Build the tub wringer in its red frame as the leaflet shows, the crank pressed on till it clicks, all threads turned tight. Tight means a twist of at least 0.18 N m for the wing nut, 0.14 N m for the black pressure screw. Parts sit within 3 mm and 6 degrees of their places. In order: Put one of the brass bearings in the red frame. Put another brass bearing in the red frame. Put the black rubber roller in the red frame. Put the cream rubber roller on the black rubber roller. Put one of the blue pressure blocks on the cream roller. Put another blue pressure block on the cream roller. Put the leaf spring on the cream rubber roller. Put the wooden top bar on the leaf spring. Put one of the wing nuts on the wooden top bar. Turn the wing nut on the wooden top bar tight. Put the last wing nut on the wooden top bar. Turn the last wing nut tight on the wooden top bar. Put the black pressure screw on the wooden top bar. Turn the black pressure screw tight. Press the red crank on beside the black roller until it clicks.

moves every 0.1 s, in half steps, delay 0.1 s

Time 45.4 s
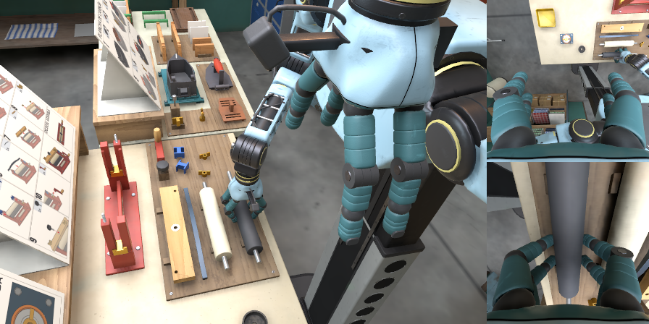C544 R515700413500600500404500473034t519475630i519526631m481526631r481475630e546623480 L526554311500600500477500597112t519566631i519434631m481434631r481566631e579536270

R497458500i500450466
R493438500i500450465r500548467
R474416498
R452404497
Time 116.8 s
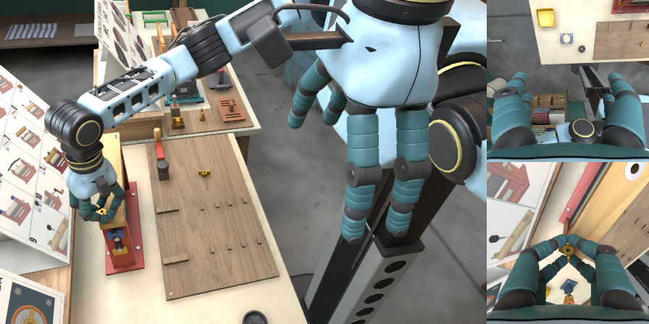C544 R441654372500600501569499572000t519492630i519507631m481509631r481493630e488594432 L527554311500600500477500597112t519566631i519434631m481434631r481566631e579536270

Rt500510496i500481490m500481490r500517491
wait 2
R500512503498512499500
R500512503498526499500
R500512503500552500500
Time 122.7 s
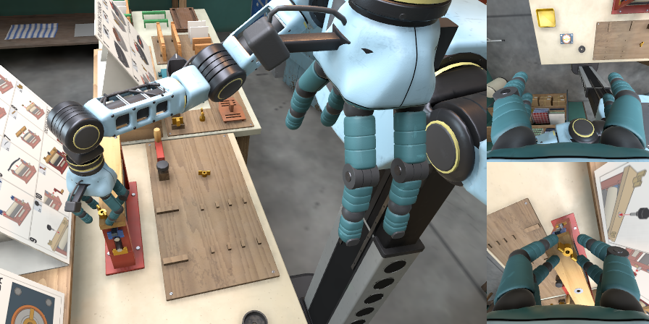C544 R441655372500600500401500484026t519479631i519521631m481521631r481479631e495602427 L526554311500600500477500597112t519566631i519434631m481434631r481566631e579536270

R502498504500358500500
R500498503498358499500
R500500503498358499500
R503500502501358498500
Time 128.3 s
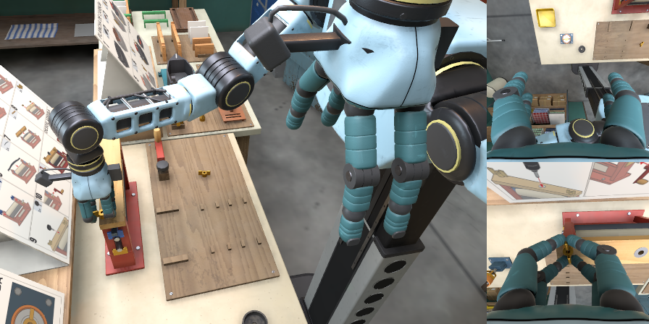C544 R441656372500600500485500599000t519489630i519505629m481511631r481495630e500605421 L527554311500600500477500597112t519566631i519434631m481434631r481566631e579536270

R500498503500642500500e511500481
R500498503500634500500
R500498503502594501500
R500498503502550501500
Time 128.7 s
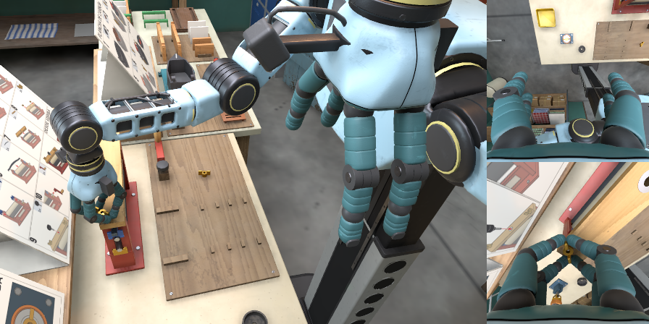C544 R441656372500600500563500577000t519490630i519505629m481511631r481495630e503605418 L526554311500600500477500597112t519566631i519434631m481434631r481566631e579536270

hold
hold
hold
R500498503500498500500t500508497i500491496m500487495r500511495
R500498503500496500500t500503499i500497498m500496498r500504498
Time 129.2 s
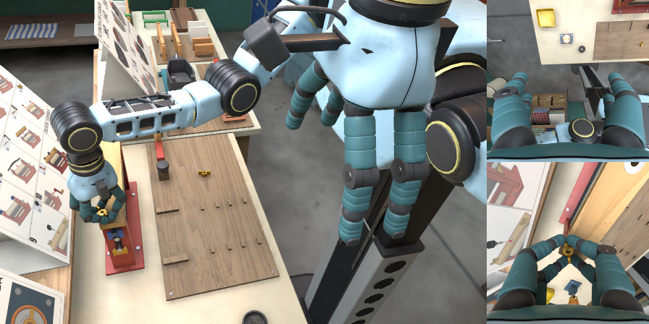C544 R441656372500600500573500568000t519490630i519505629m481511631r481495630e503605417 L526554311500600500477500597112t519566631i519434631m481434631r481566631e579536270

R500498503500492500500t500499500i500501500m500501500r500499500
R502498504499484502500t500497500i500503500m500503500r500497500
R502498504499468502500t500494500i500504500m500505500r500495500
R502498504500446500500t500489500i500513500m500510499r500485500
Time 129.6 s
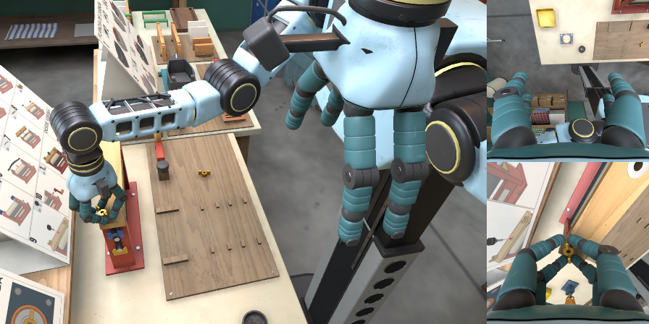C544 R441656372500600500569500573005t519488630i519509630m481513631r481493630e503605417 L526554311500600500477500597112t519566631i519434631m481434631r481566631e579536270

R500498503500412500500t500493501i500515501m500508500r500483500
R500498503500384500500i500511501m500505500r500487500
R502500504498366499500t500499500i500504500r500495500
R503500502498358499500i500500501
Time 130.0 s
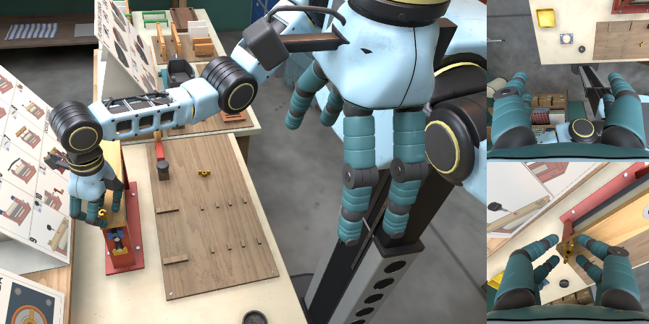C544 R441656372500600500520500598026t519480631i519521631m481521631r481478631e502605419 L526554311500600500477500597112t519566631i519434631m481434631r481566631e579536270

R502500504498356499500r500502500e478492523
R502498504500356500500
R502498504500356500500
R502498504498356499500
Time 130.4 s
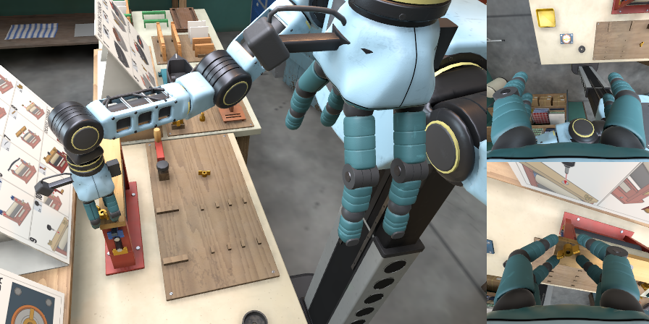C544 R441656372500600501438499578026t519479631i519521631m481521631r481479631e499604422 L526554311500600500477500597112t519566631i519434631m481434631r481566631e579536270

R500498503498356499500
R500498503498356499500
R502500504500356500500
R502498504500356500500
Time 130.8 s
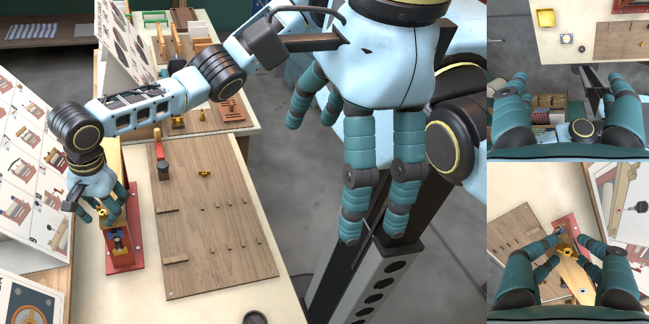C544 R441656372500600500400500502025t519479631i519521631m481521631r481479630e496603426 L526554311500600500477500597112t519566631i519434631m481434631r481566631e579536270

R503498502500356500500
R503498502500356497500
R502498501500356497500
R502498504500356500500
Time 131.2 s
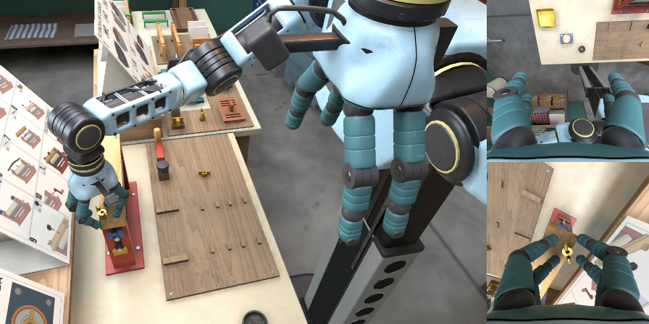C544 R441656372500600500434500425025t519479631i519521631m481521631r481479630e494601428 L526554311500600500477500597112t519566631i519434631m481434631r481566631e579536270

R502498504500356500500
R502498504500356500500e482480511
R500500503500356500500
R500498503500356500500
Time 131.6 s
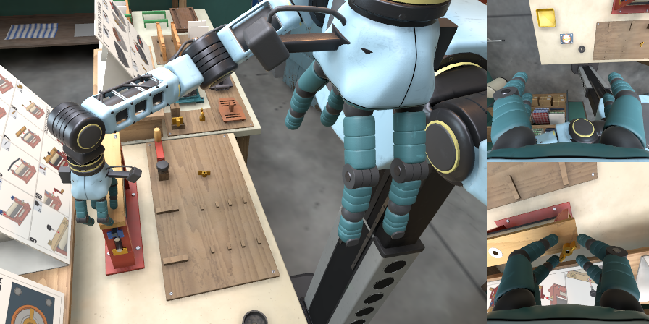C544 R441656372499600500527500404025t519479631i519521631m481521631r481479630e490598431 L526554311500600500477500597112t519566631i519434631m481434631r481566631e579536270

R502500504500356497500
R503498502501356498500
R503498502500356500500
R500498503500356500500
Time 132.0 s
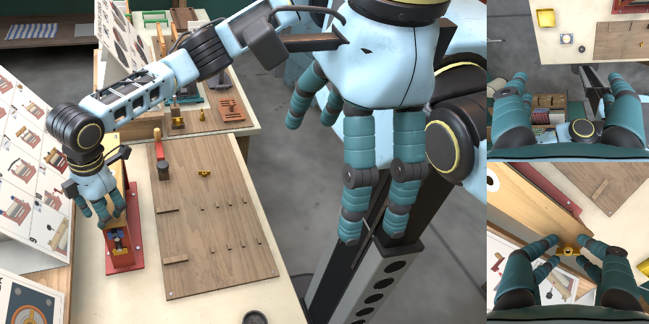C544 R441656372500600500591500459025t519479631i519521631m481521631r481479630e489596432 L526554311500600500477500597112t519566631i519434631m481434631r481566631e579537270

R502498504500356500500
R502498504500356500500
R503498502498356499500
R503498502498364499500
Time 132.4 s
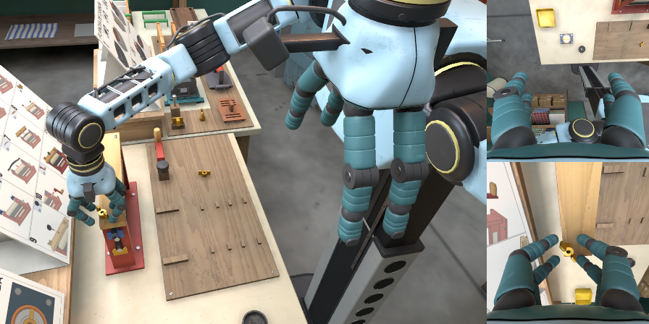C544 R441656372500600500594500534025t519479631i519521631m481521631r481479630e487594433 L526554311500600500477500597112t519566631i519434631m481434631r481566631e579537270

R500498503500404500500
hold
R502500504500484500500
hold
